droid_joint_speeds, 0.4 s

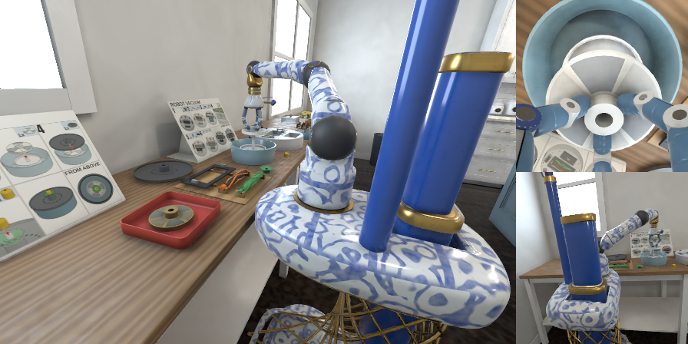R joints -104 -62 -107 60 -58 92 -109, 458 -421 160, -1 1 -100, 0 100 1, 28, tips 0 -20 146, 20 12 146, -20 12 146. Torso joints 539. Base. Camera 12 592 360, 35 -86 -36, -92 -39 4

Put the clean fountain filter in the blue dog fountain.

[0.06, -0.13, -0.06, 0.21, -0.09, -0.23, 0.10, 0.90, 0.000, 0.000, 0.000, 0.000, 0.000, 0.000, 0.000, 0.000, 0.000, 0.000, 0.000, 0.000, 0.000]
